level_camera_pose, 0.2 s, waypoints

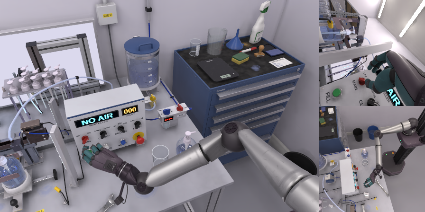R -257 727 553, -61 21 76, -63 -72 -31, 24, tips 15 27 124, 24 67 125, 6 66 125, -10 40 66, -21 39 59. Camera 1756, 0 67 74, 100 0 0
R436682388439521576437428469024t500500500i500500500m500500500r500500500l500500500

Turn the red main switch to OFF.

R433682393440521577437428470024l500500499
